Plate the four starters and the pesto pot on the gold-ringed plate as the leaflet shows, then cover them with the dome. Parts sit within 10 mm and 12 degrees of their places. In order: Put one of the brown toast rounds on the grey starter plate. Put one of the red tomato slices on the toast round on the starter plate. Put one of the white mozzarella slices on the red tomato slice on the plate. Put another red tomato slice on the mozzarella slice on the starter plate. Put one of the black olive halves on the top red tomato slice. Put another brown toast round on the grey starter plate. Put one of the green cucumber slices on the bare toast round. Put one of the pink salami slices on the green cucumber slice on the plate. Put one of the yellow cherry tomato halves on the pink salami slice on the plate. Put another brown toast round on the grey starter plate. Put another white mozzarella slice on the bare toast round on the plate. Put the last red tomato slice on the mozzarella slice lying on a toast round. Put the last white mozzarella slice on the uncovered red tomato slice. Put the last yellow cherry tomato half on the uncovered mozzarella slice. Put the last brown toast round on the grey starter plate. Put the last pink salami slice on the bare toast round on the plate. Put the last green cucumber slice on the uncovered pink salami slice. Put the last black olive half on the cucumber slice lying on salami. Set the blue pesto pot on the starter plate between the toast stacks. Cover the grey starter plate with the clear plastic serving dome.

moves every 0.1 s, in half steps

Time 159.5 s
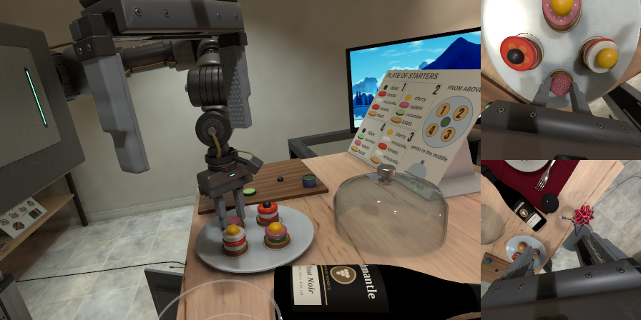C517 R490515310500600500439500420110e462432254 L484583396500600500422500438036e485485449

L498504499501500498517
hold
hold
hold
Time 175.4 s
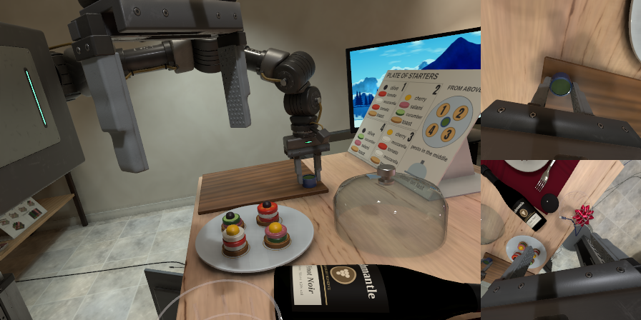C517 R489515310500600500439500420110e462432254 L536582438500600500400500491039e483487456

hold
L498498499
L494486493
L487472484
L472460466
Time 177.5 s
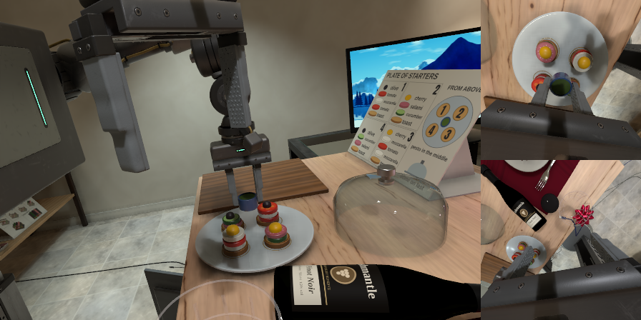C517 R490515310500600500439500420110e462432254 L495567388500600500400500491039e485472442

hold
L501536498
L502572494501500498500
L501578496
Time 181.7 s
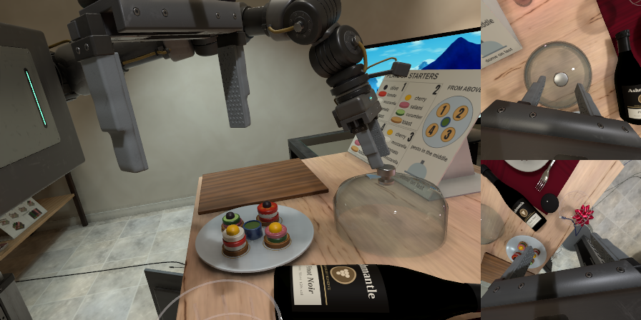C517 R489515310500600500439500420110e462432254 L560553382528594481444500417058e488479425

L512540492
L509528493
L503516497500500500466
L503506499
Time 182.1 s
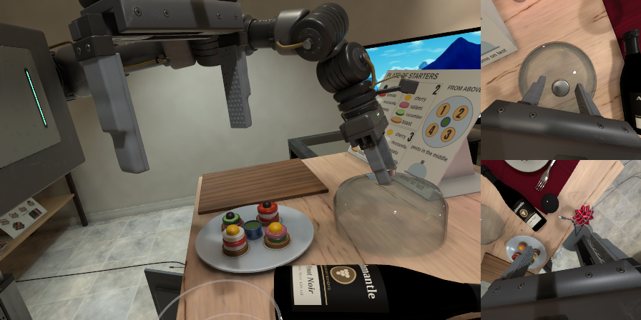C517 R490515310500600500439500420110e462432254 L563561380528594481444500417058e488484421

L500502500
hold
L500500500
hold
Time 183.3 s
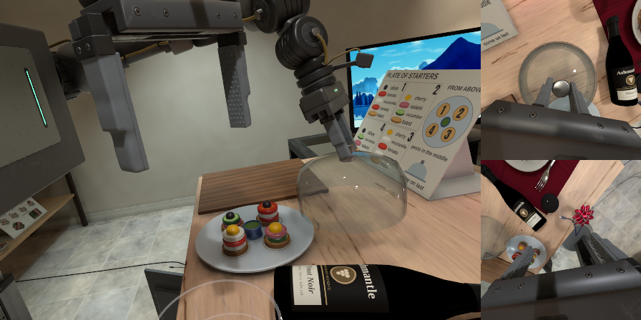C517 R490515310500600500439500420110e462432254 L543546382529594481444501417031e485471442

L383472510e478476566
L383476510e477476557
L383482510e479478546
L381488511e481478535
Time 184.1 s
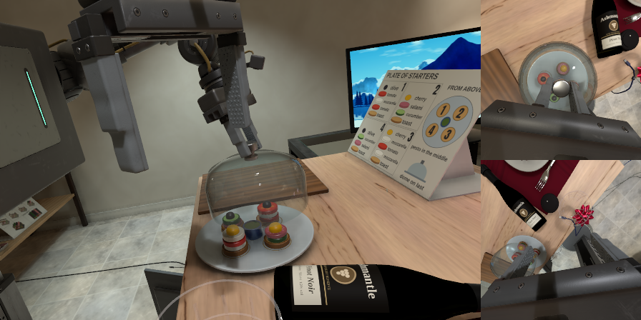C517 R489515310500600500439500420110e462432254 L499541386529594481444500417031e477462458

L471508502e496486499
Le498492499
hold
hold
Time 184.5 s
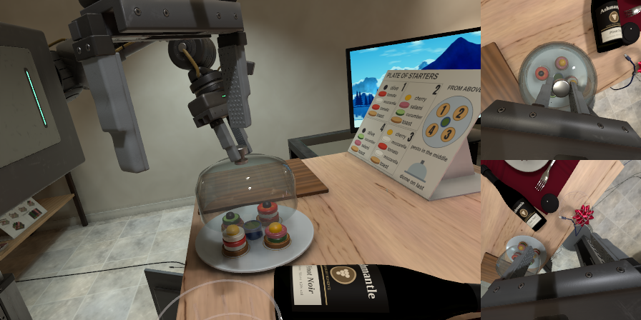C517 R490515310500600500439500420110e462432254 L496543387528594481444500417031e477460458

L493514502
L489530502500502500500
L489550500
L496560500
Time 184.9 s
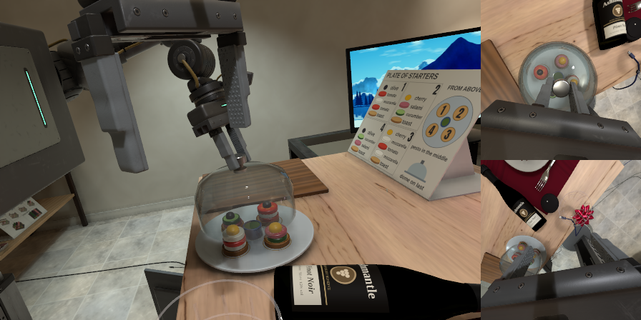C517 R489515310500600500439500420110e462432254 L494548387528594481443500418031e478465458

L500554500
L499542502
L498526499
L497516501
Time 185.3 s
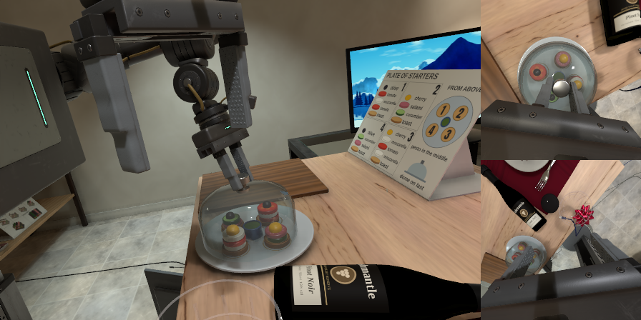C517 R490515310500600500439500420110e462432254 L494558387528594481443500418031e481473457

L498508499
L500504500500500500527
L500502500
hold
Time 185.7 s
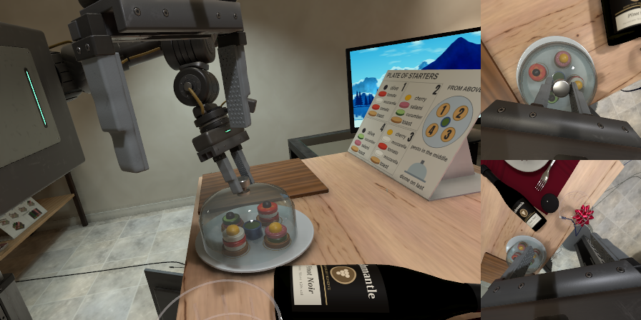C517 R490515310500600500439500420110e462432254 L494559387528594481443500418033e481474457

hold
hold
hold
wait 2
L496482505e493478506
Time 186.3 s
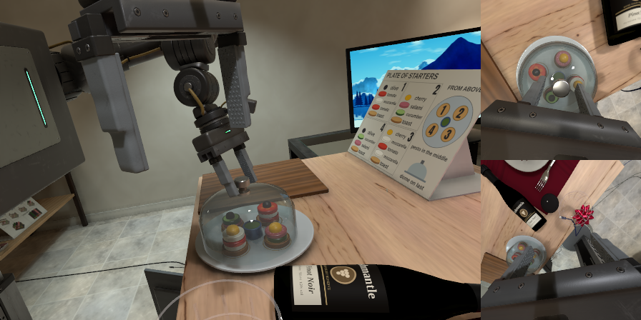C517 R490515310500600500439500420110e462432254 L494559387528594481443500418058e481474457

L491464512
L488444527
L488434545500500500540
L491436571500500500540
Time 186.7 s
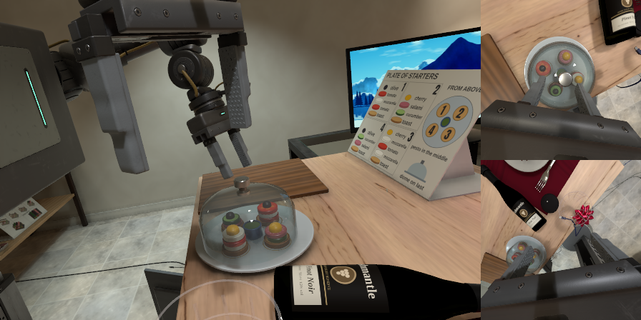C517 R490515310500600500439500420110e462432254 L492551391528594481443500418058e476466463

L493448593500500500540
L495466607500500500538
L499480608e420504603
L498490599
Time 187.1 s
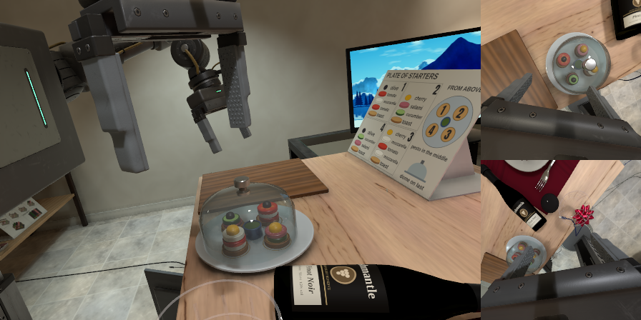C517 R490515310500600500439500420110e462432254 L491541413529594480443500418110e461463484

L497496582
L498500559
L499500538
L500500517
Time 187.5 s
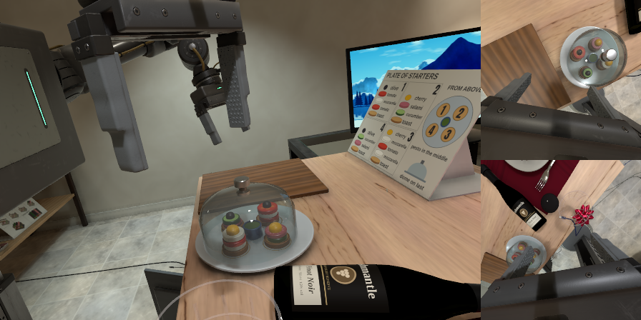C517 R489515310500600500439500420110e462432254 L491541426528594480443500418110e450467496

hold
hold
hold
hold
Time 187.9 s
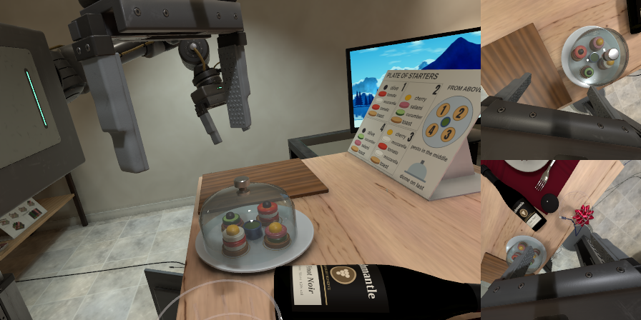C517 R490515310500600500439500420110e462432254 L491541427528594481443500418110e450467496

hold
hold
hold
hold
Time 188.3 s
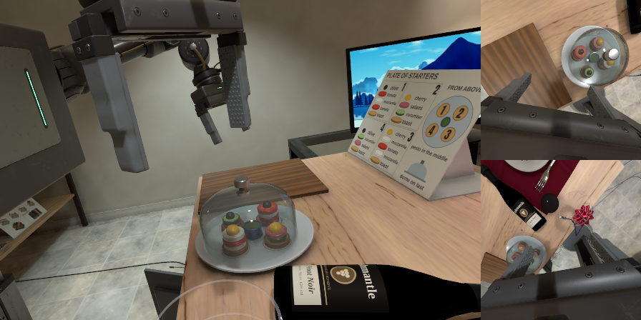C517 R490515310500600500439500420110e462432254 L491541427528594481443500418110e450467496

hold
hold
hold
hold
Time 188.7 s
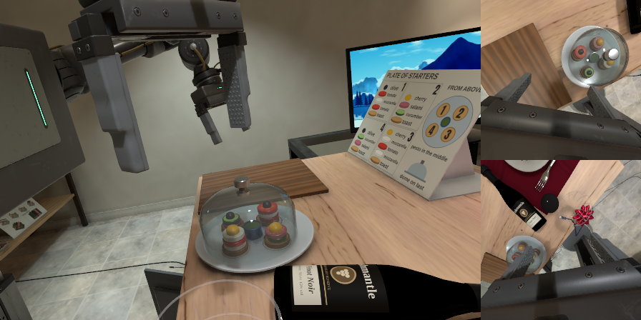C517 R490515310500600500439500420110e462432254 L491541427528594481443500418110e450467496

done
